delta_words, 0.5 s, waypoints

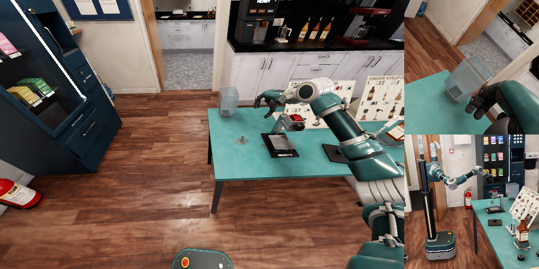R 277 379 513, -8 98 19, -40 -21 89, 51, tips 15 14 124, 23 80 126, 6 79 126, -10 40 66, -22 39 59. Base. Camera 643, 0 73 69, 100 0 0

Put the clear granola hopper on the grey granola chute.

R left 11 up 1 away 6 tipnear 2 cw 3 tipleft 3 open 1t500500500i500500500r500500500l500500500 B500500500
